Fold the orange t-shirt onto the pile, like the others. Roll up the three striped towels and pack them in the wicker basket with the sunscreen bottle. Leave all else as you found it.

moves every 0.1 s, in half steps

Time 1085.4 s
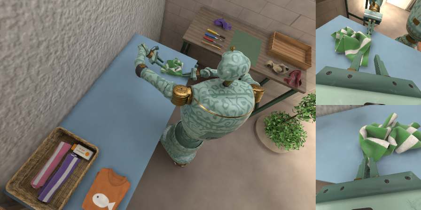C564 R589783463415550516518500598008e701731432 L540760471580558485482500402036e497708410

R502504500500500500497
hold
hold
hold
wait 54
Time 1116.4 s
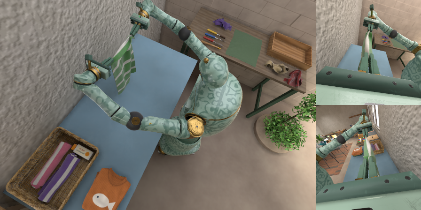C564 R478666443458524412410500543005e567679473 L455667392542525587590500457005e491677310

R494538504 L494538508
R492546506 L490544510
R496544504 L494544508502500500500
R512546496 L510546498
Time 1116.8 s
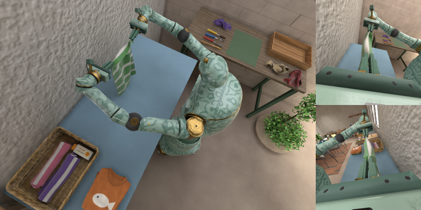C564 R477677444458524412410500543005e567684474 L453677394542524587590500456005e490682310

R526546486 L524548488502500500500
R534548482498500500500 L530548484
R534548482 L532548484502500498500
R536548484496498502500 L536546482502500498500
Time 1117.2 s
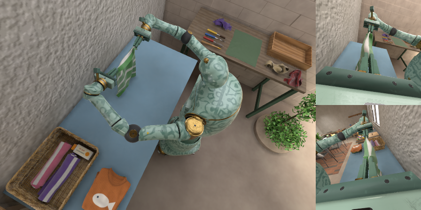C564 R484688440457523413410500544005e576694482 L460688391542523588590500457005e489691298

R540546482 L538546480504500498500
R542546480 L540546478
R542544480498498502500 L540544478502500498500
R540544480496498502500 L540544480502500498500
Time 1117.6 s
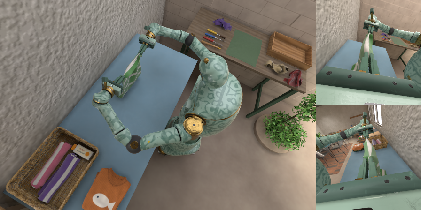C564 R492698436457520412410500544005e586703486 L469699387542520588590500457005e492700287

R540546480496498500500 L540546480504500498500
R542546480496498500500 L538546480
R542544480 L538546480502502498500e518518462
R540544480498498502500 L540544480504502498500
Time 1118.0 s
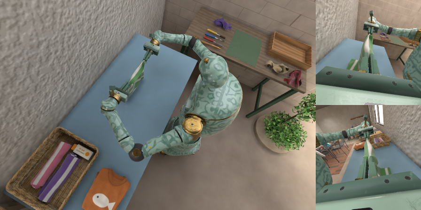C564 R501709432457518411410500544005e595710489 L477709383543518589590500457005e496705277

R540546480496498502500 L540546480
R540546480 L540544480502500500500
R542546480498498502500 L540546480502500498500
R540546480498498502500e538516504 L538548482
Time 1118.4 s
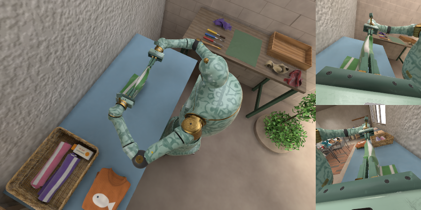C564 R510719428457515411410500544005e604716490 L486720379543516589590500457005e501710270

R538548482498500500500e536514502 L536550482502502498500
R538550482496500500500e534520498 L536550482504500500500
R538550482496498502500 L538550482504500500500
R538550482 L538550480
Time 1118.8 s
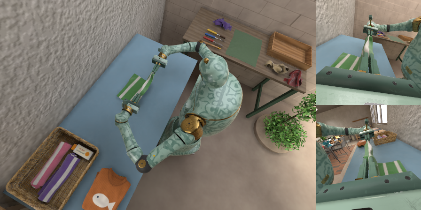C564 R518731424457513411410500544005e612720490 L494731375543513589590500457005e506714264

R536550482498498502500 L536550482502500498500
R536550482 L536550482504500498500
R538550482496498500500 L538550482
R538550482 L538550482502502498500
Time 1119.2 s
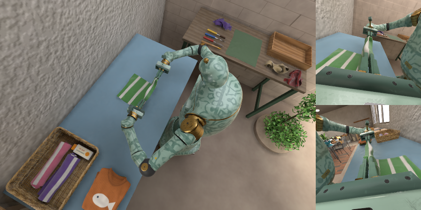C564 R526742420457511410410500543005e618724488 L502742371543511590590500457005e510718260

R538550482498500502500 L536550482
R536550482498500502500 L536552482502500498500
R534546482 L536548484e516510488
R522526488498498500500 L522528490502500500500e508504494
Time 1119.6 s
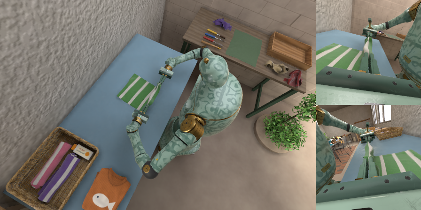C564 R533753416457509410410500543005e624729486 L510753367543509590590500457005e514722257

R508508496 L506508496
hold
hold
hold
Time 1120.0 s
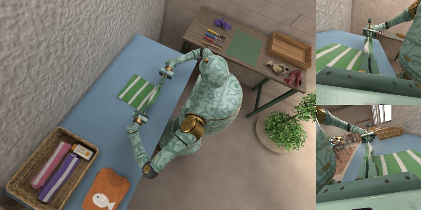C564 R533753416457509410410500543005e624729486 L510753367543509590590500456005e515722257

hold
hold
R502498504500500502500 L500500504494498486500
R502498508498500502500 L502500508488498472500
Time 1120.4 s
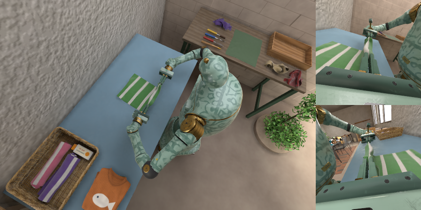C564 R534753416457509410410500543005e625729486 L510753367543508590590495457005e514722258

R500500508 L502498510486498466500
R500500506498500500500 L500498508486496464500
R500500504494500494500 L500500504478496452500
R502500502492500486500 L502498502470496438500
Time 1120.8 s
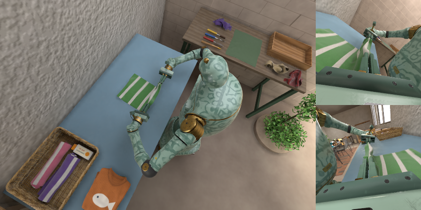C564 R533753418457507410410504543005e625729486 L510753369544507590582456463005e513722259

R502500500492500482500 L502498500466494432500
R502498500492502482500 L500500498464494430500
R500498500492502484500 L500500500466494430500e488482504
R500498500492502484500 L500498500466494432500
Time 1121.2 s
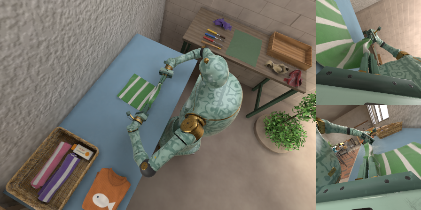C564 R534753418457507410412517544005e625728486 L510753369543507590553417481005e511719260

R500500500492502482500 L500498500466496430500
R502500498490502478500 L502500500466496430500
R502500498480502460500 L502500500466494432500
R500498500470504440500e492484510 L500498500466494432500
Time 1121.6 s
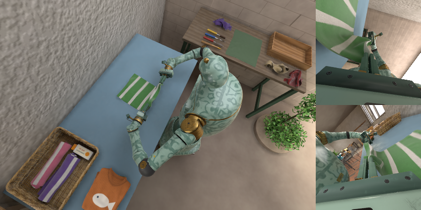C564 R534753418457507410421546541005e624728487 L510753369543507590496401510004e510717260

R500498500468506432500 L500498498466496432500
R500498500468506432500 L502500498466496432500
R502500500468506432500 L502500500466494430500
R502500502466506430500 L502498500466494432500
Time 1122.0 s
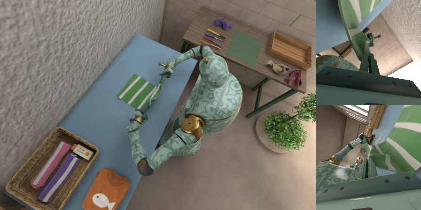C564 R534753418457507410459587527004e622724488 L510753369543507590445423532004e508715261

R500500500466506430500 L500498500466496432500e488482508
R500500500468506432500 L500500500466496432500
R500498500468506432500 L500500500466496432500
R502498500466506432500 L502500500466494432500
